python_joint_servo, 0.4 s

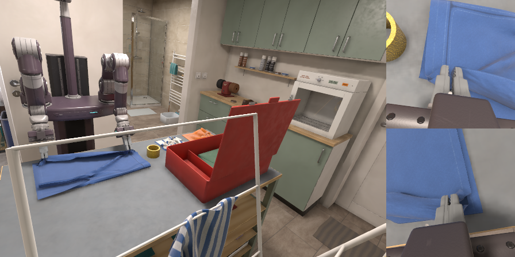R joints 1 9 55 125 1 -38 0, 339 -197 891, 47 -2 -88, -5 -100 0, 2. L joints -1 21 49 117 0 -46 0, 424 181 890, 63 -1 -78, -1 -100 0, 9. Torso joints 743. Base. Camera 1375 -195 1462, -70 61 -38, 61 78 13
right.servo_j([0.019, 0.160, 0.962, 2.184, 0.021, -0.657, 0.007])
right.gripper.move(0.002)
left.servo_j([-0.026, 0.370, 0.848, 2.036, 0.007, -0.795, 0.006])
left.gripper.move(0.009)
torso.move(0.743)
base.move(0.000, 0.000, 0.000)

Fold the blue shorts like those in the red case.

right.servo_j([0.024, 0.189, 0.990, 2.161, 0.010, -0.691, 0.004])
right.gripper.move(0.040)
left.servo_j([-0.024, 0.390, 0.866, 2.024, 0.005, -0.820, 0.006])
left.gripper.move(0.040)
